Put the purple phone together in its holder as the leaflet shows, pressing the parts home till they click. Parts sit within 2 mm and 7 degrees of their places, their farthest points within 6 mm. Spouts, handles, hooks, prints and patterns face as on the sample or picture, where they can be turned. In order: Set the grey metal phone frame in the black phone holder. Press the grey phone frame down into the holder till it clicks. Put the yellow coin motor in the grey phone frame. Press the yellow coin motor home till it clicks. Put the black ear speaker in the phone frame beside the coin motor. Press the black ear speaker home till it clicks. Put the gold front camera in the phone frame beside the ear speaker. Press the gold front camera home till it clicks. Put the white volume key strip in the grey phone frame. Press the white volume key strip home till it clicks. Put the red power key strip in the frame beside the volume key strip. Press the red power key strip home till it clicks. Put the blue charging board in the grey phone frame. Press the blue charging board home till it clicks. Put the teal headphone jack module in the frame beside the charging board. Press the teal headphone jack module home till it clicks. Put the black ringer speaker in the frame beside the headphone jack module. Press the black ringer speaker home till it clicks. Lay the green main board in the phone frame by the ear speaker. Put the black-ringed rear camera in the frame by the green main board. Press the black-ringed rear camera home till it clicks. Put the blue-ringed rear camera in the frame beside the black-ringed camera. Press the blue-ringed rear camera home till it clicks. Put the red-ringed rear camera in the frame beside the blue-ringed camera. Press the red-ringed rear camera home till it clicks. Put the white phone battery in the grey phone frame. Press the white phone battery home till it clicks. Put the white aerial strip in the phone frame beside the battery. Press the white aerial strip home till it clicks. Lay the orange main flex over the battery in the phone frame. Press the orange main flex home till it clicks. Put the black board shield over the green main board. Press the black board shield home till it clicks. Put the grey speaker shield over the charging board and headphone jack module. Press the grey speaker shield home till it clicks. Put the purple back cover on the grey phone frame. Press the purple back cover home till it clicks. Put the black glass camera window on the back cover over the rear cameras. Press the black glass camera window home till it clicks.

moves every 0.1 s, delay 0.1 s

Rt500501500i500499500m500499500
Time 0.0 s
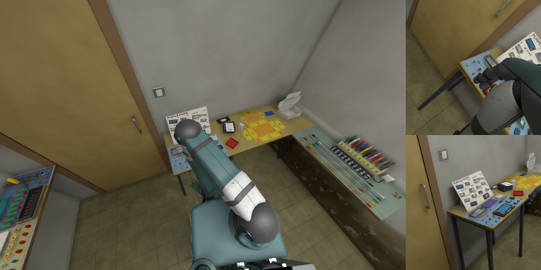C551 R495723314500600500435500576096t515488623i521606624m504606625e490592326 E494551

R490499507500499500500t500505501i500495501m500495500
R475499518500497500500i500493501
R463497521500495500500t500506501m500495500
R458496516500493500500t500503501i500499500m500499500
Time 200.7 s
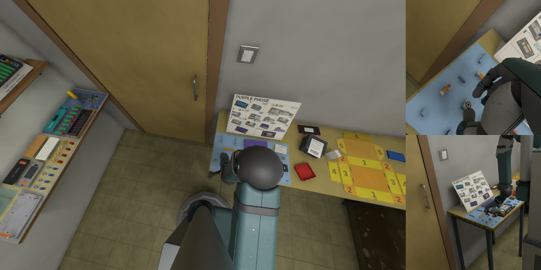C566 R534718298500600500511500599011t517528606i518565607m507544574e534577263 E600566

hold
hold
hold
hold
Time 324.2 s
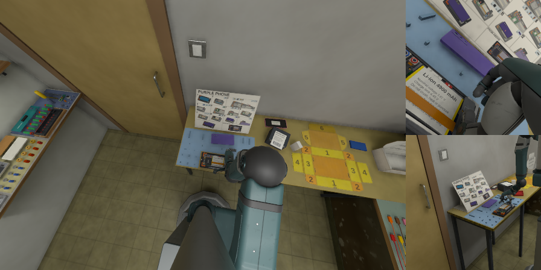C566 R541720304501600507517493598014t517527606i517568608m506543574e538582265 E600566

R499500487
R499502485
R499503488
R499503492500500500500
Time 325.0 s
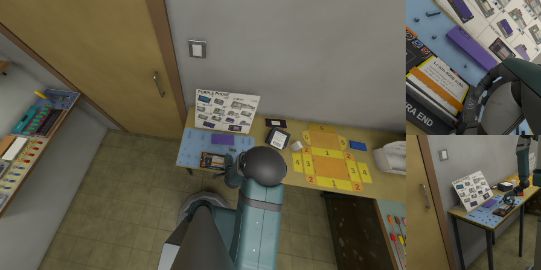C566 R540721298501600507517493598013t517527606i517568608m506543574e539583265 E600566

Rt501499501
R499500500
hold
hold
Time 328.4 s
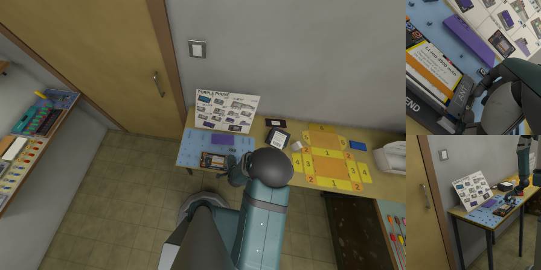C566 R546723297505600503516497599014t518526607i517567608m506543574e542583264 E600566

hold
hold
hold
R499500500
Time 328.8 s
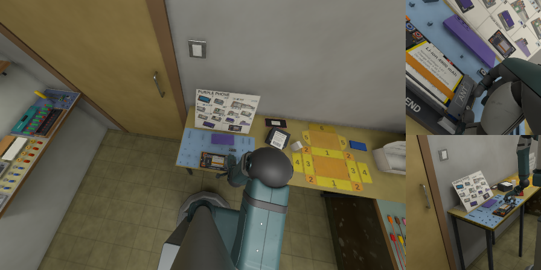C566 R545723297505600503516497599014t518526607i517567608m506543574e542583265 E600566

hold
hold
hold
R499500500
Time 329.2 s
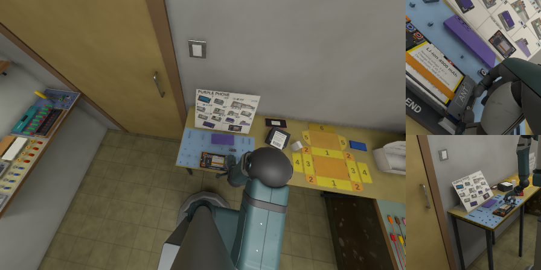C566 R545723297504600503516497599014t518526607i517567608m506543574e542583265 E600566

hold
hold
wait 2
R501499499
R501496499
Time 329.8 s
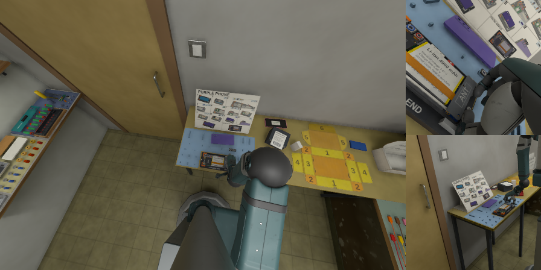C566 R545723297504600503516497599014t518526607i517567608m506543574e542583265 E600566

R501492501
R496491507501500501500
R492492513503500502500
R490497516503500502500
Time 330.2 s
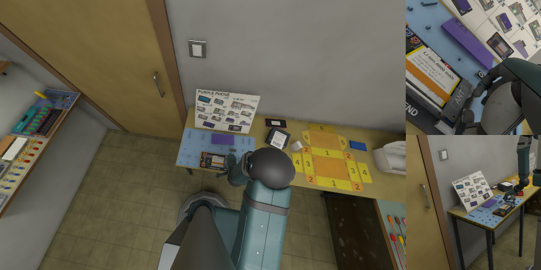C566 R545720298504600503516496599014t518526607i517567608m506543574e541580264 E600566

R490502515503501502500
R493503510
R497501504501500501500
hold
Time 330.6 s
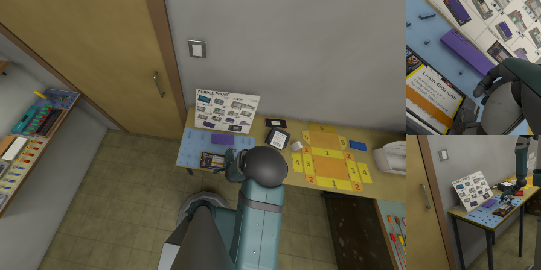C566 R541720304501600507517493598014t518526607i517567608m506543574e538581265 E600566

hold
R500501499
R500503499
R500506499
R500507499
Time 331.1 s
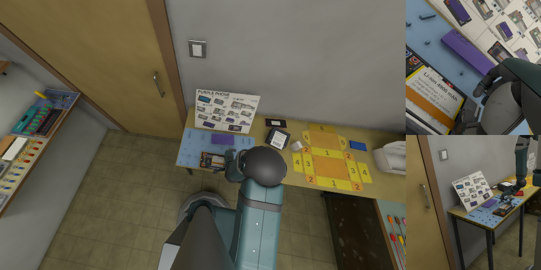C566 R541721304501600507517493598014t518526607i517567608m506543574e538582265 E600566

R500507499500500500500
R501509499t500500501
Rt500499502
hold
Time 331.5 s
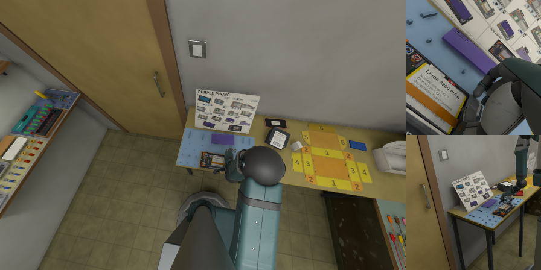C566 R541722304501600507517493598012t518528604i517567608m506543574e539584266 E600566

R500507501
Rt499497504
hold
R500509500t499496505
R500512500t498496505
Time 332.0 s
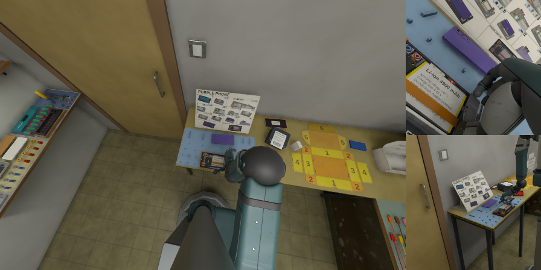C566 R541722304501600507517493598012t518528604i517567608m506543574e539583266 E600566

Rt498496506
hold
Rt498495506
Rt497495507
R500510501t497494507
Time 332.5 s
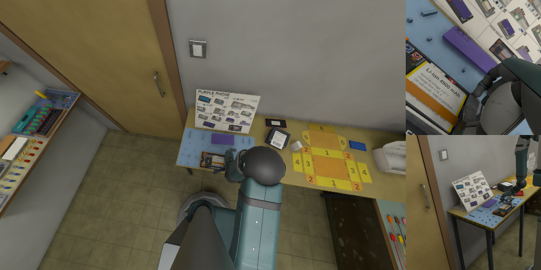C566 R541722304501600506517494598012t518528604i517567608m506543574e539584266 E600566

R500501502500500500500
R500492506498500500500t496494507
R501485513498500501500
R502480519498500500500t499499500
